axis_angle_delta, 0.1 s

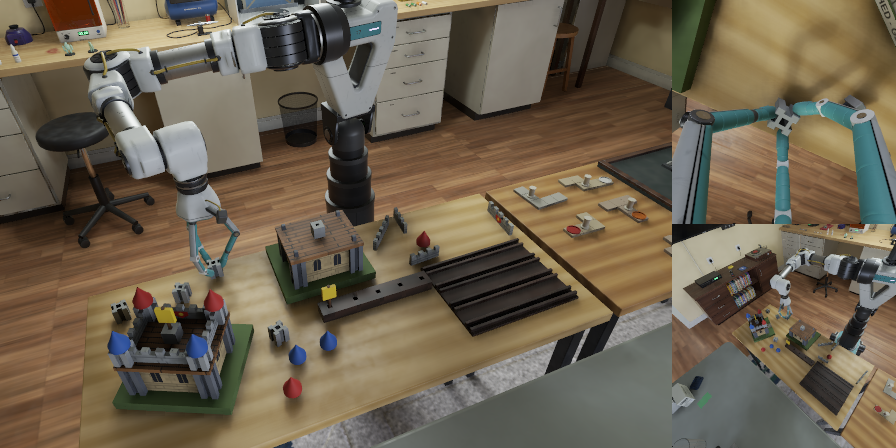R 284 -531 32, 0 0 -100, -22 -98 0, 24, tips 0 -15 198, 18 8 199, -18 9 199. Base. Camera 1082 -665 720, -69 38 -61, 51 86 -4

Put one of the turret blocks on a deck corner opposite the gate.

position: 0.2 0.2 2.9; gripper: 0.9; thumb: 0.0 0.6 -0.1; index: -1.4 -0.6 -0.5; middle: 1.4 -0.5 -0.5
base: 0.0 0.0 0.0
